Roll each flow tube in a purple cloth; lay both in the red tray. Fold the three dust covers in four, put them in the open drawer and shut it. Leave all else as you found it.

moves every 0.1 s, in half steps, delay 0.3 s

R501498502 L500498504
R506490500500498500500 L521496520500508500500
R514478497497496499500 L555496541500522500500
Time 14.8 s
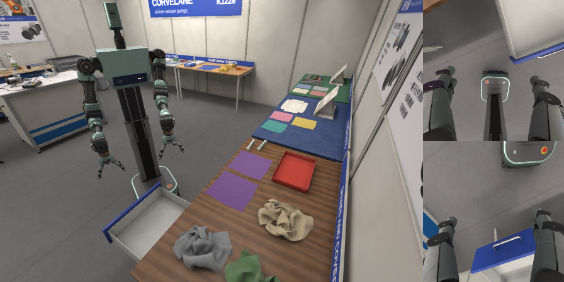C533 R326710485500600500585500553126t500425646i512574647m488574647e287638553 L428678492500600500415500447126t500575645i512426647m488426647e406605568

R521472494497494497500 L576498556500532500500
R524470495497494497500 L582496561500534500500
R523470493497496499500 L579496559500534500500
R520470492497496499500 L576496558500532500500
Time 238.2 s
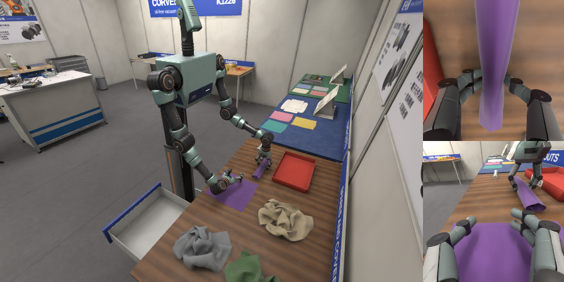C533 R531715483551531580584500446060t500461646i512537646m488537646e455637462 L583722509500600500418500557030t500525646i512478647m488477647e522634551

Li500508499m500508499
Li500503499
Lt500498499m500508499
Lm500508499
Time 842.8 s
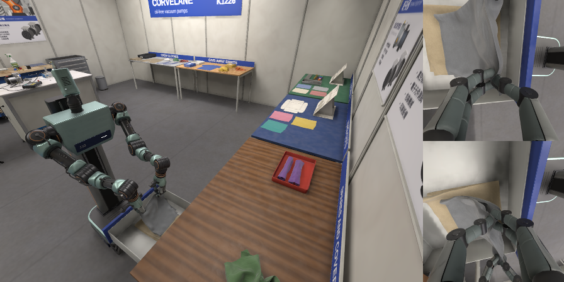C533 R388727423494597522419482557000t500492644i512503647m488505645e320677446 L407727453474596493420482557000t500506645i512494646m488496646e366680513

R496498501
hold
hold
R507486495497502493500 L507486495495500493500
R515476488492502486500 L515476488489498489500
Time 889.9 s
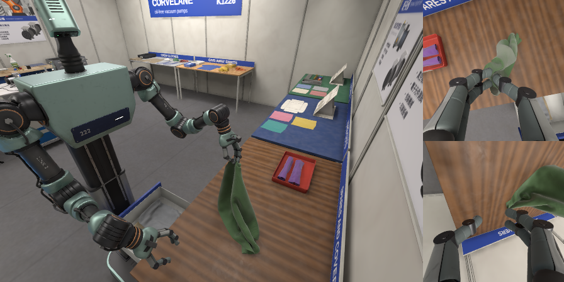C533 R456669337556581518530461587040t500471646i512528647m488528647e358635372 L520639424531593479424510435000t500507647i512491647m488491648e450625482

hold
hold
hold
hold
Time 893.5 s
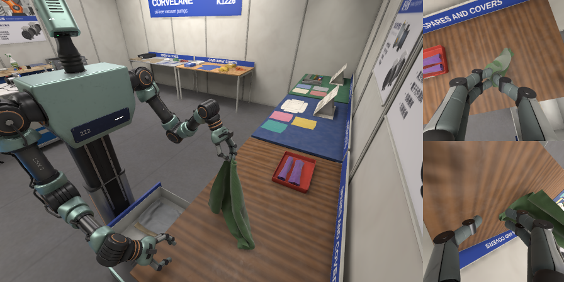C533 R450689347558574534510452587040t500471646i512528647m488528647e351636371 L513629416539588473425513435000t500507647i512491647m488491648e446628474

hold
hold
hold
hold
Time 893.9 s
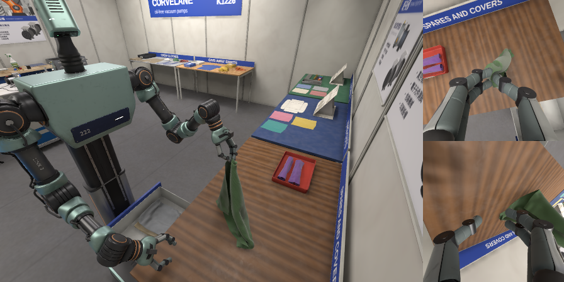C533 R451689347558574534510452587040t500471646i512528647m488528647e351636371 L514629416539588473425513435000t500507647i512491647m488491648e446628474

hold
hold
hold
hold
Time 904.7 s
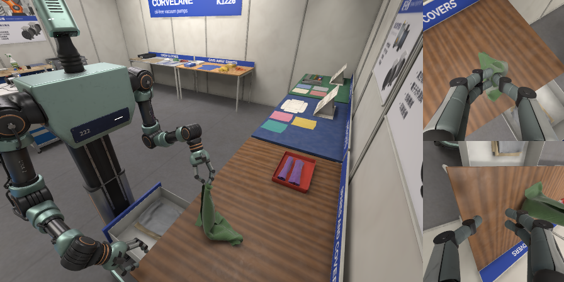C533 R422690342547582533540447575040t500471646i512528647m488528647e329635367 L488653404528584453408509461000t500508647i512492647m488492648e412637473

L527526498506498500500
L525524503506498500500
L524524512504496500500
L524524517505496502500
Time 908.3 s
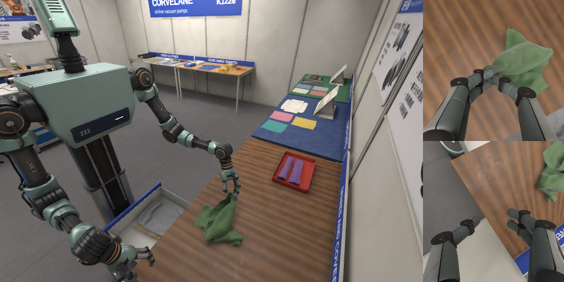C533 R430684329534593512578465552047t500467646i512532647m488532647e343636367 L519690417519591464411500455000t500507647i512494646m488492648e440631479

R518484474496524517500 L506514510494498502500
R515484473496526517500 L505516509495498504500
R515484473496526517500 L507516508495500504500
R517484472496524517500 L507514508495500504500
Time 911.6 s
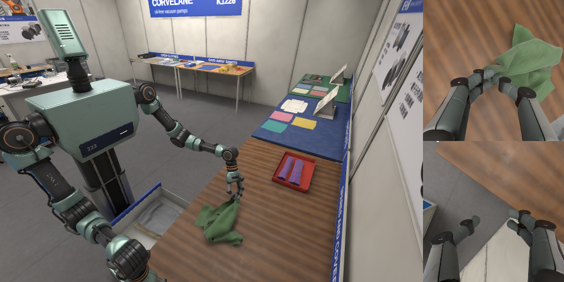C533 R440695314505600497599496510047t500467646i512532647m488532647e371648360 L524699422512589456412489454000t500507647i512494646m488492648e447644486

hold
R497500499
hold
hold
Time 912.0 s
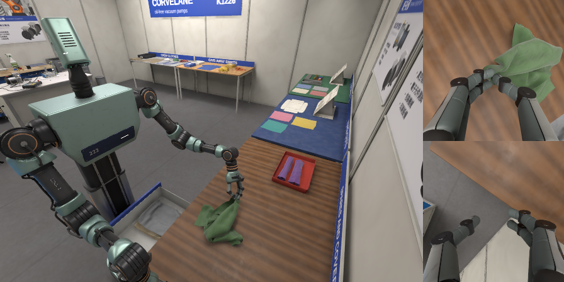C533 R439699314505600497599496510047t500467646i512532647m488532647e371652360 L524699422512589456412489454000t500507647i512494646m488492648e448648487

hold
L497498499
B499501500
L497498497
L496498495 B499502500
L495498493 B499503500
L497498493 B499504500
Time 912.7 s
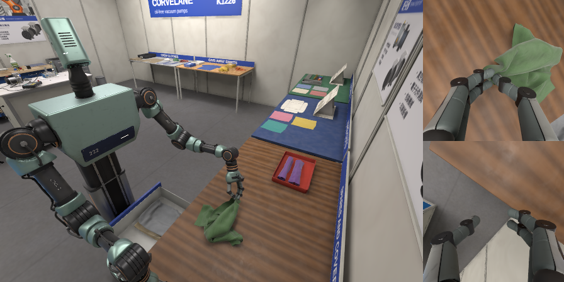C533 R439699314505600497599496510047t500467646i512532647m488532647e371652360 L524699422512589456412489454000t500507647i512494646m488492648e448648487

L497498493 B498505500
L494498490 B498505500
L494498490 B498506500
L495498487 B498507500
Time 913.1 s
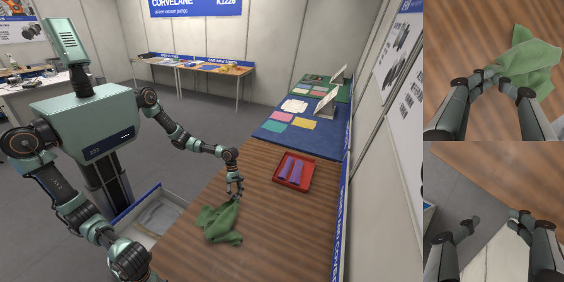C533 R440699315505600497599496510047t500467646i512532647m488532647e371652361 L524699421512589456412489454000t500507647i512494646m488492648e448649487

L494498485 B497507500
L494498485 B497507500
L493498483 B496508500
L493498481 B496509499
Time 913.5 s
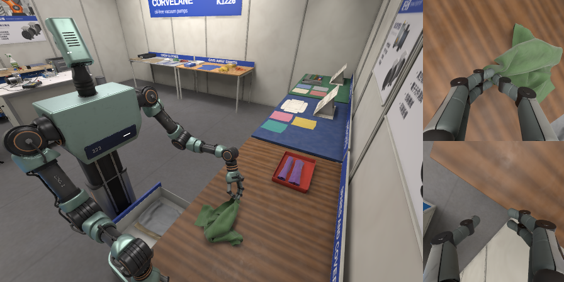C533 R440699318505600497599496510047t500467646i512532647m488532647e372652364 L524699422512589456412489454000t500507647i512494646m488492648e448649487

L493498481 B496510499
L493498481 B496510500
L494498479 B496511500
L492498475 B496512500
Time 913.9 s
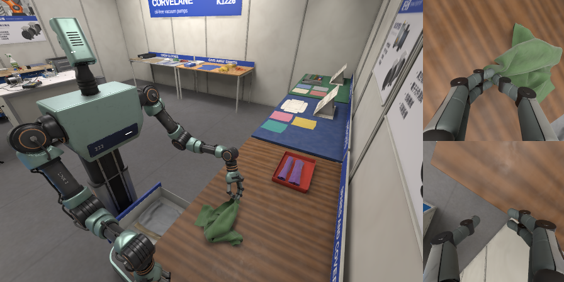C533 R441699321505600497599496510047t500467646i512532647m488532647e373652368 L524700421512589456412489454000t500507647i512494646m488492648e448650488

R498498501 L492498475 B496512500
L493498477 B495512500
L492496475 B495512500
L489496472 B495513500
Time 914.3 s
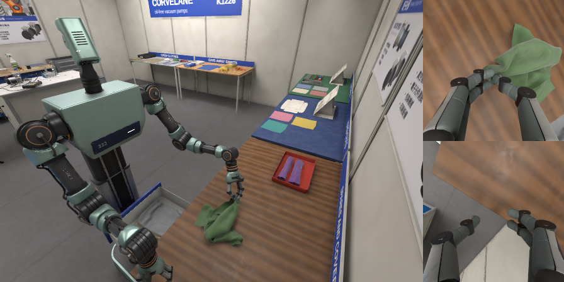C533 R442699326505600497599496509047t500467646i512532647m488532647e374652373 L524700421512589456412489454000t500507647i512494646m488492648e449651488

L489498472 B495514500
L491498471 B494515499
L494498472 B494514499
L491498471 B494514500
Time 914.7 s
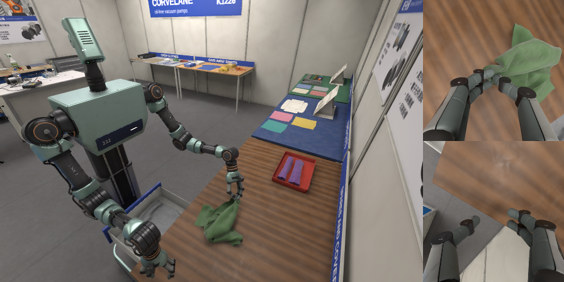C533 R444699332505600497599496510047t500467646i512532647m488532647e375652379 L524699421512589456412489454000t500507647i512494646m488492648e449651489

L490498469 B494515500
L490498469 B494515500
L490496469 B494515500
L490498469 B494516500
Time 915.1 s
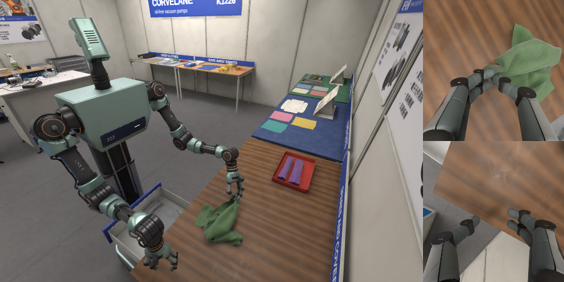C533 R445699339505600497599496509047t500467646i512532647m488532647e377652385 L524700421512589456412489454000t500507647i512494646m488492648e450651490

L490498469 B494516499
L490498468 B494516499
L490498468500498500500 B494516500
L491496467 B494516500
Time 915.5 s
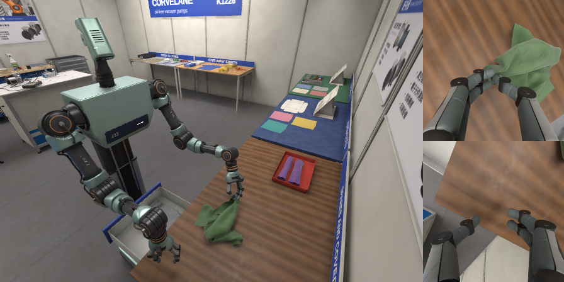C533 R447699346505600497599496509047t500467646i512532647m488532647e379652392 L524700421512589456412489454000t500507647i512494646m488492648e450651491

L490496469 B494516500
L490498468 B494516500
L491498467 B494516500
L491498467 B493516499
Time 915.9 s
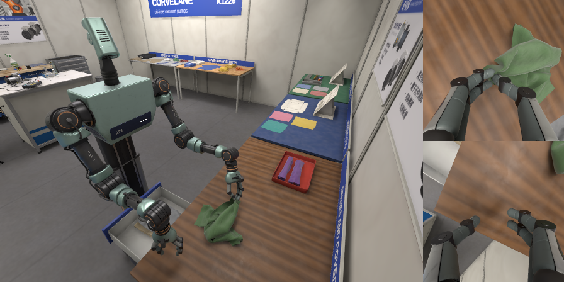C533 R448699353505600497599496509047t500467646i512532647m488532647e380652400 L524699421512589456412489454000t500507647i512494646m488492648e451650492

L490498469 B493516499
L489496472 B494515500
L490496469 B494516500
L490500469 B494516500
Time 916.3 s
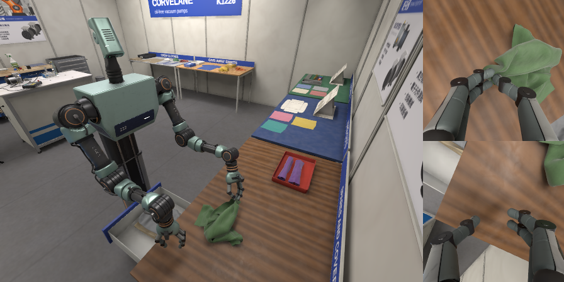C533 R450699361505600497599496509047t500467646i512532647m488532647e382652407 L524700421512589456412489454000t500507647i512494646m488492648e452648493

L490498469 B494515500
L491498471 B495514500
L492496473 B495514500
L491496471 B494514499
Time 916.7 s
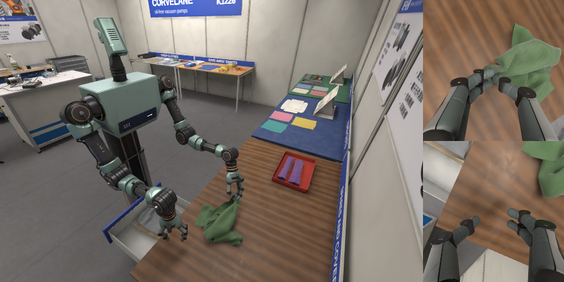C533 R452699368505600497600496509047t500467646i512532647m488532647e384652415 L524700421512589456412489454000t500507647i512494646m488492648e454646496

L491498471 B494514499
L491498476 B495513500
L492496475 B495513500
L492498475 B495513500
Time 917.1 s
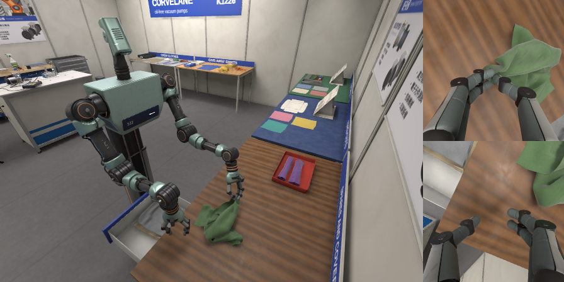C533 R453699375505600497600496509047t500467646i512532647m488532647e386652423 L524700421512589456412489454000t500507647i512494646m488492648e456643498

L492498475 B495513500
L491498478 B496512500
L493498481 B496510500
L495496481 B496510500
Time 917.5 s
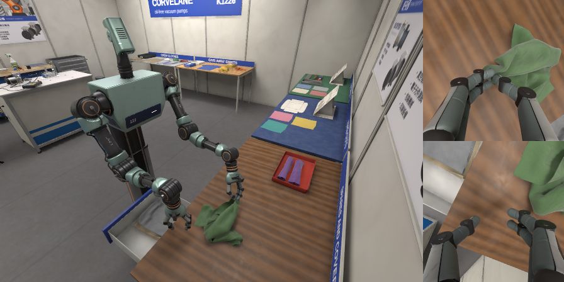C533 R454699380505600497600496509047t500467646i512532647m488532647e387652427 L524700421512589456412489454000t500507647i512494646m488492648e457641499

L492496480 B496510500
L491498482 B496510499
L494498485 B496509499
L495496487 B497508500
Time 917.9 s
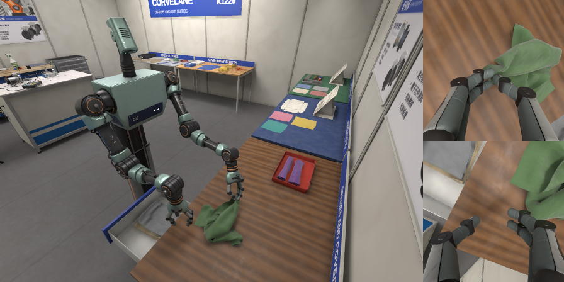C533 R456699385505600497600496509047t500467646i512532647m488532647e388652432 L524700421512589456412489454000t500507647i512494646m488492648e459638501

L495496487 B497507500
L494498485 B497507500
L495498487 B498506500
L495498491 B498506500
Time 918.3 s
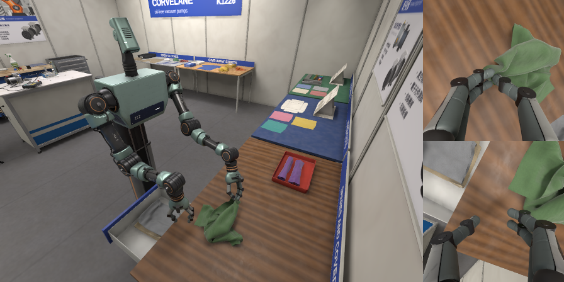C533 R457699390505600497600496509047t500467646i512532647m488532647e389652437 L524700421512589456412489454000t500507647i512494646m488492648e461636503

L495498493 B498505500
L498496494 B498504500
L497496497 B499503500
L496498495 B499503500
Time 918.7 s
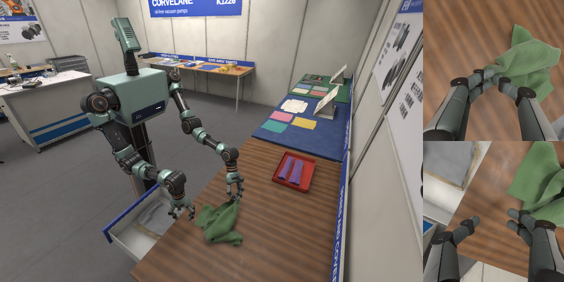C533 R457699392505600497600496509047t500467646i512532647m488532647e390652439 L524700421512589456412489454000t500507647i512494646m488492648e463634503

hold
B500501500
hold
hold
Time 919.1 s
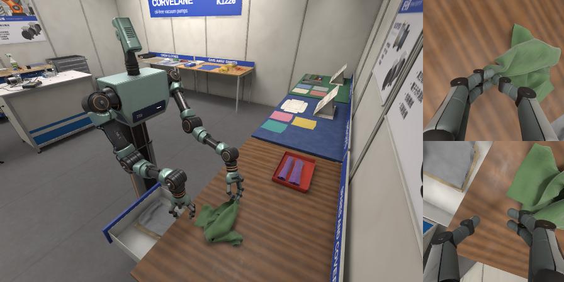C533 R458699394505600497600496509047t500467646i512532647m488532647e390652441 L524700421512589456412489454000t500507647i512494646m488492648e463632504

hold
R501500502t500501500i500499500m500499500
R512510508502506493500t500510500i500490500m500491500
R527520513501510487500t500513500i500487500m500488500
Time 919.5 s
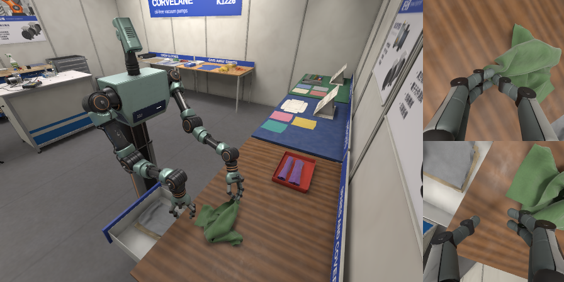C533 R458699394505600497600496509047t500467646i512532647m488532647e390652441 L524700421512589456412489454000t500507647i512494646m488492648e464632504

R532526516502512484500t500513500i500487500m500488500
R532526516502512484500t500504499i500497499m500497499
R533528517502514484500t500512496i500491497m500491497
R532526516502514484500t500502499i500498499m500499499
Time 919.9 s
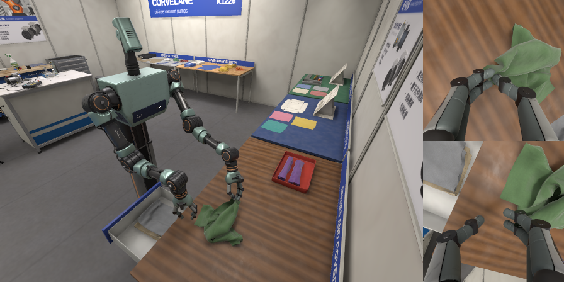C533 R462703396511599497599490504029t500477646i512523647m488523647e390652442 L524700421512589456412489454000t500507647i512494646m488492648e464632504

R532526516502512484500t500509497i500492498m500493498
R529526514501510485500t500513494i500489496m500489497
R520524512500508489500t500497501i500502501m500502501
R511520506t500501501i500499501m500499501
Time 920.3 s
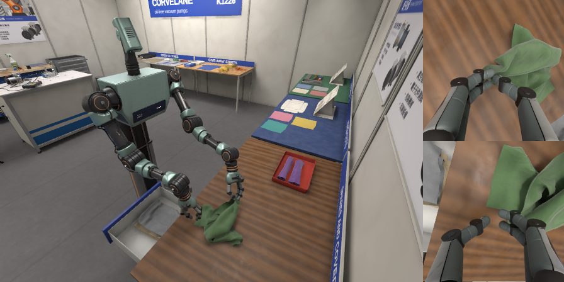C533 R470709399522598498597478493014t500485644i512516645m488517645e390653445 L524700421512589456412489454000t500507647i512494646m488492648e464632504

R507518506t500490505i500506503m500505503
R508518503
R506518504
R506516504
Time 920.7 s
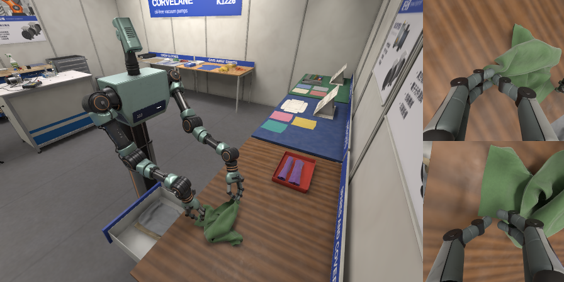C533 R474715401527596497595472489007t500489643i512513645m488514645e391653446 L524700421512589456412489454000t500507647i512494646m488492648e464632504

R503514503
R503510501
R500508500
R498506501
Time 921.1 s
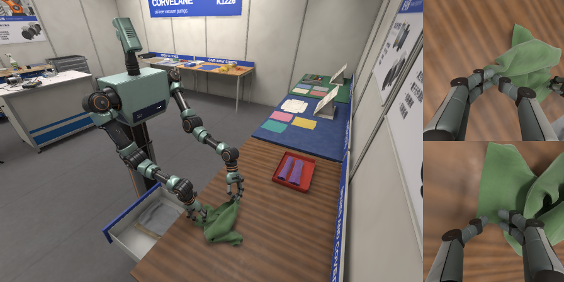C533 R476719401527596497595472489015t500483646i512516646m488516647e393652446 L524700421512589456412489454000t500507647i512494646m488492648e464632504

R498504501
R499504503
hold
R499500503
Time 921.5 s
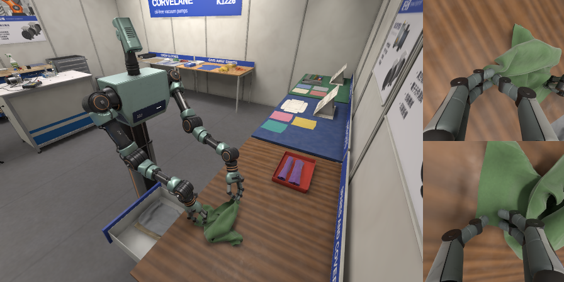C533 R476721401527596497595472489016t500483646i512516646m488516647e393652445 L524700421512589456412489454000t500507647i512494646m488492648e464632504

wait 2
R494500502t500499500
R491500504
R489500504
R487500505
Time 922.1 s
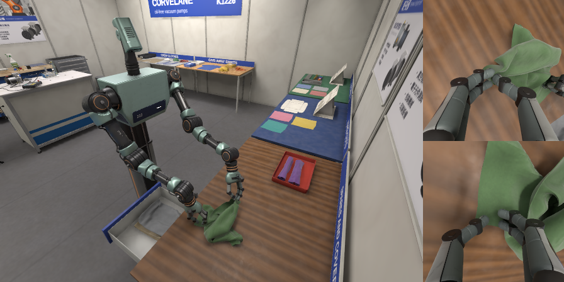C533 R476722401527596497595472489015t500484645i512516646m488516647e393651445 L524700421512589456412489454000t500507647i512494646m488492648e464632504

R483500505t500498501
R479498506t500497501
R476498509
R476500509t500497501
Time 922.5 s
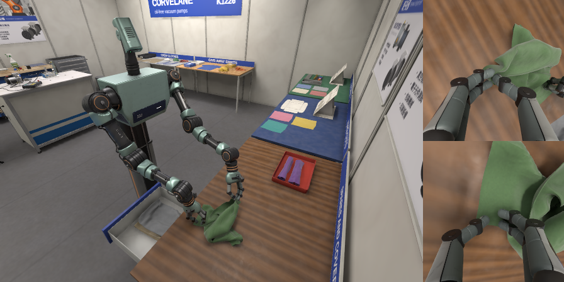C533 R474722402527596497595472489014t500484645i512516646m488516647e392652446 L524700421512589456412489454000t500507647i512494646m488492648e464632504

R478500509t500497501
R478500509
R478500509
R477500507
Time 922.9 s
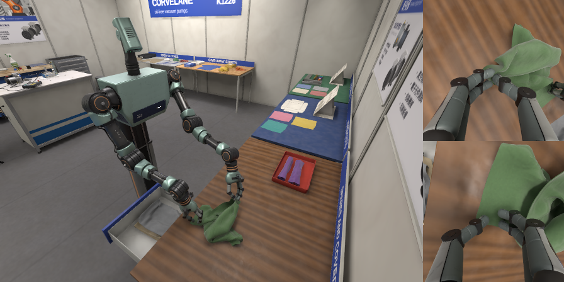C533 R470722403528596497595472489015t500484645i512516646m488516647e387654448 L524700421512589456412489454000t500507647i512494646m488492648e464632504

R477500507t500496501
R478500509
R485500506
Rt500496502
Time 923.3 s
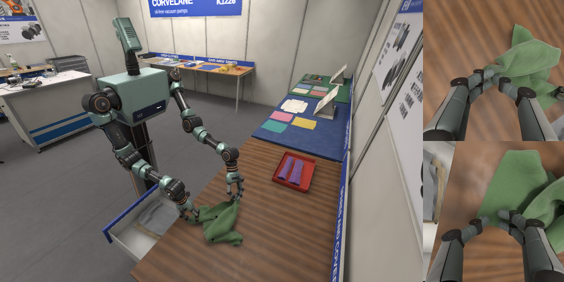C533 R465722405528596497595472489015t500484645i512516646m488516647e383656451 L524700421512589456412489454000t500507647i512494646m488492648e464632504

hold
hold
hold
hold
R499492503t500489501i500508500m500508500
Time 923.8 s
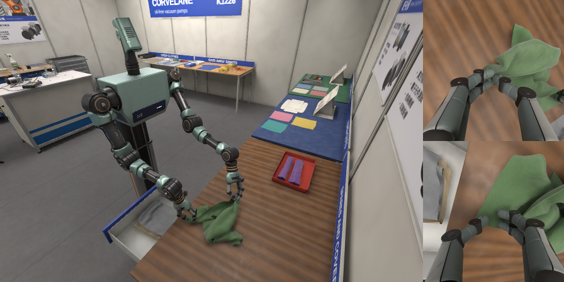C533 R462722406528596497595472489016t500483646i512516646m488516647e380657452 L524700421512589456412489454000t500507647i512494646m488492648e464632504

R499484503t500478500i500516500m500516500
R504484500500500506500t500480499i500515500
R511488500501500513500t500492499
R515490501502500516500t500501499
R515492501502500516500t500504500
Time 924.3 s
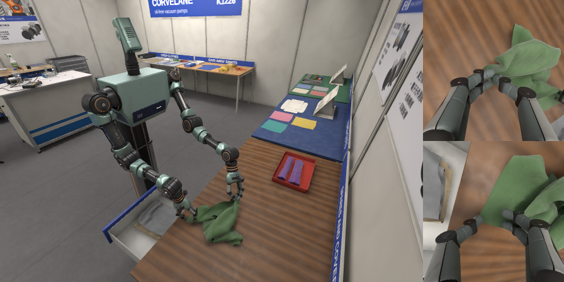C533 R462720406527596497596473489040t500468646i512525646m488526647e380657452 L524700421512589456412489454000t500507647i512494646m488492648e464632504

R513494499501500514500
R511492502502500516500
R511492502502500516500
R511492500501500514500
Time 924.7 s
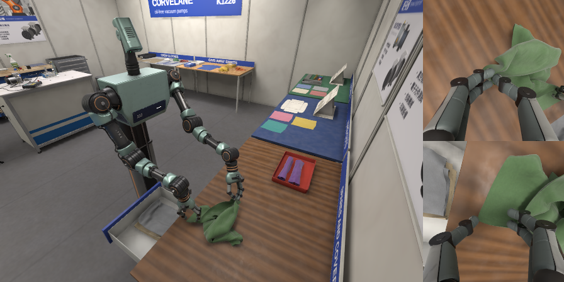C533 R465719405515599498598485489049t500466645i512532646m488532647e388654450 L524700421512589456412489454000t500507647i512494646m488492648e464632504

R506494500
R503496501499500503500
hold
hold
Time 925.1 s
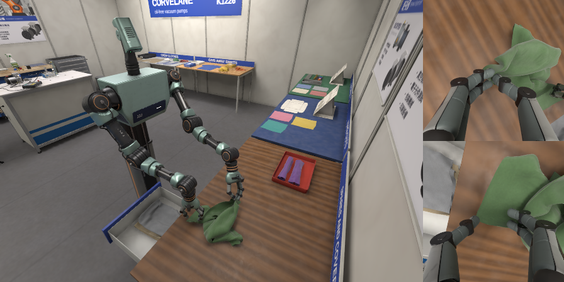C533 R467717405504600500599496488048t500467646i512532646m488532647e396650447 L524700421512589456412489454000t500507647i512494646m488492648e464632504

hold
hold
R499498503
hold
hold
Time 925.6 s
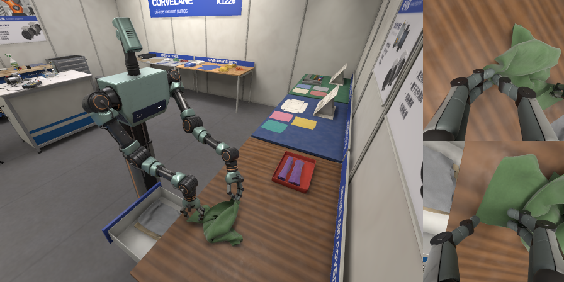C533 R467717405503600499599497489048t500467646i512532646m488532647e397650447 L524700421512589456412489454000t500507647i512494646m488492648e464632504

hold
R500500504500484500500t500502500i500499500m500498500
R502504506500470500500t500507498i500495499m500495499
R502504506500466500500t500503500i500498500m500498500
R501504504501466502500t500506499i500495499m500495499
R501504504501466502500t500498501i500501501m500501501
